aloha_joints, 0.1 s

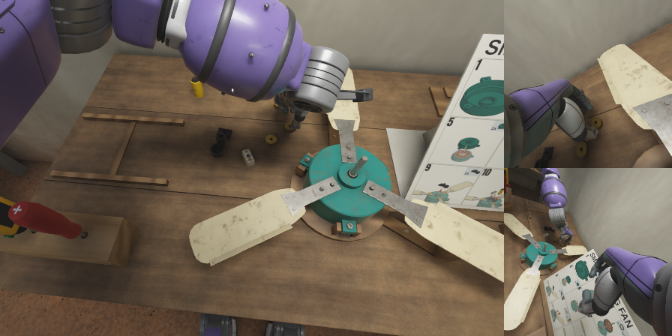R joints 96 104 -45 106 123 -80 -33, 364 -416 323, 0 -1 -100, 74 67 0, 16, tips 17 25 106, 17 69 108, 6 44 74, -10 40 66. L joints 120 6 -117 94 52 -74 114, 530 -48 44, 0 0 -100, -98 -21 0, 35, tips 15 -22 124, 24 -72 125, 6 -72 125, -10 -40 66. Torso joints 408. Base. Head 6 61. Camera 159 6 470, 48 5 -88, 10 -100 0
[2.095, 0.108, -2.040, 1.638, 0.913, -1.292, 1.982, 0.36, 0.015, -0.022, 0.124, 0.024, -0.072, 0.125, 0.006, -0.072, 0.125, -0.010, -0.040, 0.066, 1.673, 1.809, -0.782, 1.858, 2.140, -1.394, -0.581, 0.16, 0.017, 0.025, 0.106, 0.017, 0.069, 0.108, 0.006, 0.044, 0.074, -0.010, 0.040, 0.066, 0.408, 0.000, 0.000, 0.000, 0.097, 1.070]

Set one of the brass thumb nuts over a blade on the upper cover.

[2.026, 0.110, -2.024, 1.612, 0.848, -1.308, 1.980, 0.37, 0.015, -0.022, 0.124, 0.024, -0.072, 0.125, 0.007, -0.072, 0.125, -0.010, -0.040, 0.066, 1.671, 1.810, -0.787, 1.860, 2.139, -1.390, -0.583, 0.17, 0.017, 0.025, 0.106, 0.017, 0.069, 0.108, 0.006, 0.043, 0.074, -0.010, 0.040, 0.066, 0.409, 0.000, 0.000, 0.000, 0.098, 1.069]
